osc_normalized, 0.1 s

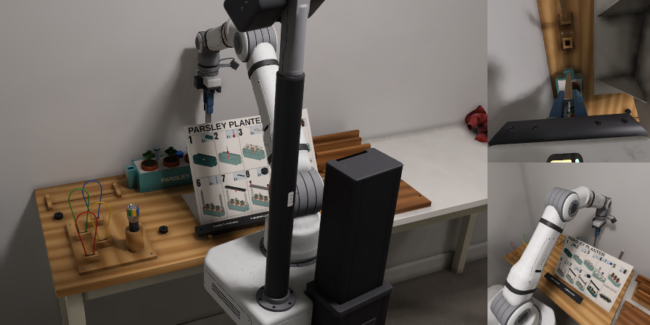R 685 -118 244, 1 0 -100, -98 18 -1, 15. Base. Camera -875 784 984, 74 -50 -46, -55 -84 3

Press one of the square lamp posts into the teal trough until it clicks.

[0.000, 0.000, 0.000, 0.000, 0.000, 0.000, 1.00, 0.000, 0.000, 0.000]
